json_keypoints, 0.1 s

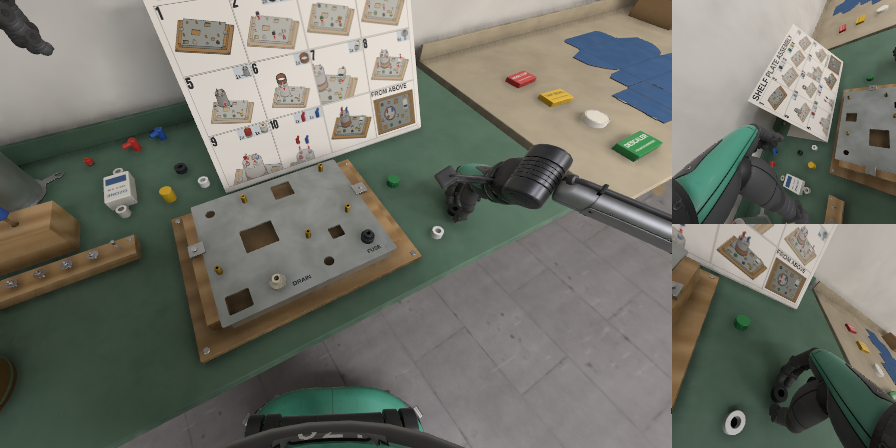R 488 -261 20, 0 -1 -100, 99 -10 0, 31, tips 15 23 124, 24 70 125, 6 70 125, -10 40 66, -21 39 60. L 436 333 330, 0 0 -100, -94 34 0, 96, tips 15 12 123, 21 -106 124, 4 -106 125, -13 -107 122, -28 -104 102. Base. Head -2 47. Camera 138 -3 471, 58 -2 -82, -4 -100 1
{"right": {"points": [488.2, -260.7, 139.8, 462.7, -258.9, 19.8, 513.8, -264.1, 19.8], "thumb": [15.3, 23.4, 124.3], "index": [23.6, 69.8, 125.4], "middle": [6.5, 69.8, 125.4], "ring": [-9.6, 39.9, 65.7], "little": [-21.3, 39.4, 59.9]}, "left": {"points": [436.6, 332.5, 450.3, 381.5, 352.3, 330.5, 490.6, 312.8, 330.0], "thumb": [15.1, 12.0, 123.1], "index": [21.1, -105.7, 124.2], "middle": [4.0, -106.2, 125.3], "ring": [-12.5, -106.9, 121.5], "little": [-28.1, -104.4, 102.2]}, "base": [0.0, 0.0, 0.000], "head": [-0.036, 0.818]}

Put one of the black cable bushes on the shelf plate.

{"right": {"points": [488.2, -260.7, 140.0, 466.7, -259.3, 19.9, 509.8, -263.6, 20.0], "thumb": [15.3, 26.6, 124.3], "index": [23.6, 64.8, 125.4], "middle": [6.5, 64.8, 125.4], "ring": [-9.6, 40.4, 65.5], "little": [-21.1, 39.4, 60.0]}, "left": {"points": [436.5, 332.6, 450.3, 381.5, 352.3, 330.5, 490.6, 312.9, 330.1]}, "base": [0.0, -0.2, 0.000]}
